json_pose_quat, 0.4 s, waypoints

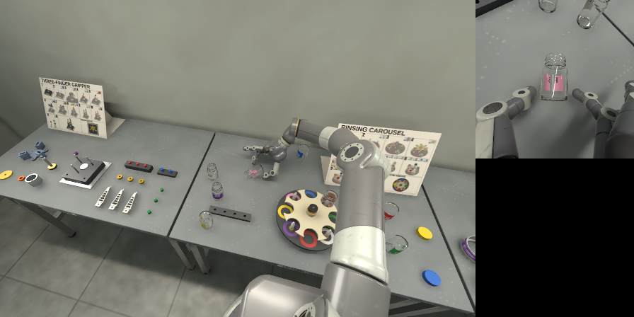R 686 234 35, -28 49 -82, 71 68 17, 68, tips 0 -47 175, 30 124 157, 0 44 178, -30 124 157. Base. Camera 17 176 854, 64 17 -75, 25 -97 0
{"arm": {"position": [0.686, 0.234, 0.035], "rotation": [0.230, -0.352, -0.888, -0.187], "gripper": 0.068, "thumb": [0.000, -0.047, 0.175], "index": [0.030, 0.124, 0.157], "middle": [0.000, 0.044, 0.178], "ring": [-0.030, 0.124, 0.157]}, "base": [0.000, 0.000, 0.000]}

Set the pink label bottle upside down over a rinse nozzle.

{"arm": {"position": [0.690, 0.230, 0.032], "rotation": [0.339, -0.334, -0.849, -0.231], "thumb": [0.000, -0.048, 0.175], "index": [0.030, 0.124, 0.158], "middle": [0.000, 0.045, 0.178]}}
